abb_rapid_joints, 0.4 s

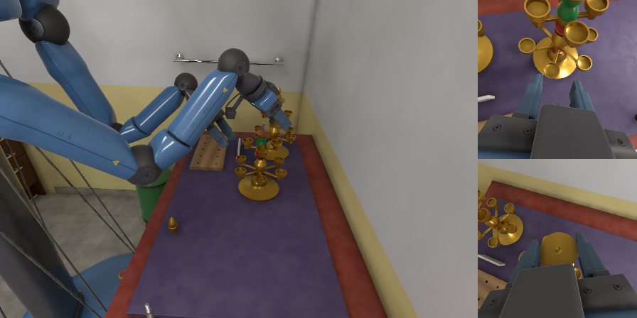R joints -17 38 98 -2 -95 2, 702 -33 287, 65 16 -74, 24 -97 0, 55. L joints -8 12 120 20 -93 -22, 568 75 178, 53 -41 -74, -61 -79 0, 44. Torso joints 645. Base. Camera 430 -691 596, 19 82 -54, 98 -21 2
T_ROB_R: MoveAbsJ [-17.2,38.4,98.3,-2.4,-94.7,2.1], vmax, fine, tool0;
T_ROB_R: g_MoveTo 55.0;
T_ROB_L: MoveAbsJ [-7.6,11.5,119.8,19.7,-92.9,-22.1], vmax, fine, tool0;
T_ROB_L: g_MoveTo 43.5;
Set_torso [645.5];
Set_base [0.0,0.0,0.0];

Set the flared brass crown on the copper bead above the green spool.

T_ROB_R: MoveAbsJ [-22.3,37.4,103.6,-5.4,-98.7,5.0], vmax, fine, tool0;
T_ROB_R: g_MoveTo 45.1;
T_ROB_L: MoveAbsJ [-7.6,11.6,119.8,19.6,-92.9,-22.1], vmax, fine, tool0;
Set_base [-0.1,-0.1,0.0];
